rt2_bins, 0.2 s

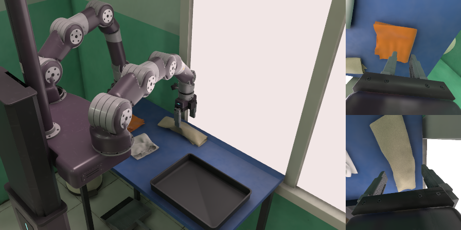R 580 -33 68, 0 -1 -100, 100 2 0, 93. L 435 233 79, 0 2 -100, -9 100 2, 35. Base. Camera -444 -913 1041, 60 56 -58, 69 -72 1

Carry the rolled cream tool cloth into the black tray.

0 128 131 119 128 128 128 3 124 143 122 117 127 128 160 128 128 128
